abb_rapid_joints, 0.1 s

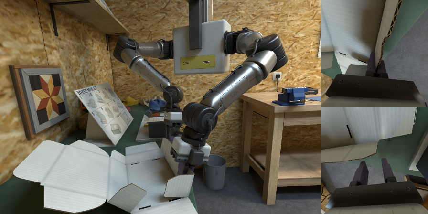R joints 91 4 -128 94 71 -52 147, 480 25 59, 22 2 -98, -70 -69 -17, 36. L joints 79 20 -114 56 101 -44 -101, 673 158 38, 20 -20 -96, -67 68 -28, 2. Torso joints 447. Base. Camera 1080 340 343, -83 -50 -22, -50 86 -6
T_ROB_R: MoveAbsJ [90.8,3.7,-128.5,94.2,71.4,-51.6,147.1], vmax, fine, tool0;
T_ROB_R: g_MoveTo 36.5;
T_ROB_L: MoveAbsJ [78.6,20.3,-114.4,56.3,100.7,-44.4,-101.4], vmax, fine, tool0;
T_ROB_L: g_MoveTo 2.5;
Set_torso [446.8];
Set_base [0.0,0.0,0.0];

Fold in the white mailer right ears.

T_ROB_R: MoveAbsJ [90.6,3.1,-128.1,94.8,70.8,-52.5,149.6], vmax, fine, tool0;
T_ROB_L: MoveAbsJ [78.7,20.6,-114.4,56.8,100.7,-45.0,-102.2], vmax, fine, tool0;
T_ROB_L: g_MoveTo 0.2;
Set_base [6.4,-11.3,1.0];
